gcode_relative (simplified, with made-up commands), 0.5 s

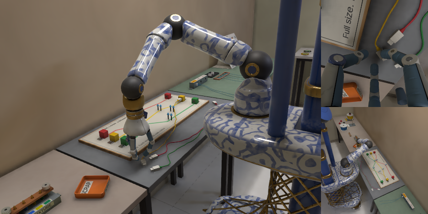R 357 333 39, 1 0 -100, -98 18 -1, 27, tips 0 -22 146, 19 11 146, -19 11 146. Base. Camera -210 951 547, 55 -75 -37, -82 -57 -6

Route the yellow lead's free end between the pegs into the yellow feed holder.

G91 G1 X-8.2 Y-1.9 Z-10.8 A0.0 B0.0 C-6.0 S31.6
M100 (thumb) 0.0 -1.6 0.0
M100 (index) 2.3 0.8 -0.2
M100 (middle) -1.7 0.9 -0.1
